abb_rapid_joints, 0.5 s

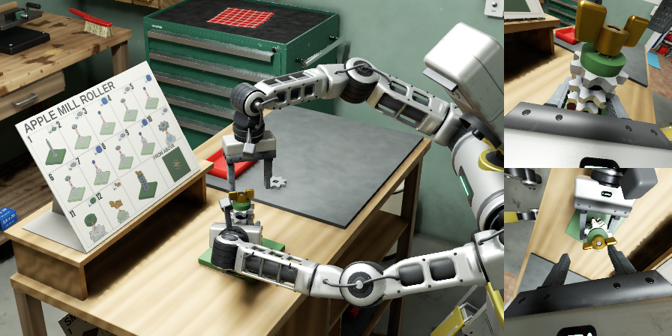R joints 115 13 -113 54 -61 92 -69, 558 -111 189, -1 0 -100, 96 28 -1, 70. L joints 66 -3 -40 32 105 -74 97, 575 -109 81, -10 -95 -31, -99 10 0, 57. Torso joints 368. Base. Camera 488 1280 1008, 4 -87 -49, -100 -4 -1
T_ROB_R: MoveAbsJ [115.1,12.6,-112.6,54.2,-60.6,92.1,-69.2], vmax, fine, tool0;
T_ROB_R: g_MoveTo 69.9;
T_ROB_L: MoveAbsJ [65.6,-3.5,-40.0,32.3,105.3,-74.3,97.5], vmax, fine, tool0;
T_ROB_L: g_MoveTo 56.6;
Set_torso [367.9];
Set_base [0.0,0.0,0.0];

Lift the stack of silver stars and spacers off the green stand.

T_ROB_R: MoveAbsJ [118.2,13.7,-112.3,65.6,-59.0,88.7,-48.4], vmax, fine, tool0;
T_ROB_R: g_MoveTo 70.2;
T_ROB_L: MoveAbsJ [65.5,-3.5,-40.0,32.5,105.3,-74.3,97.5], vmax, fine, tool0;
T_ROB_L: g_MoveTo 42.2;
Set_base [-0.1,0.0,0.0];
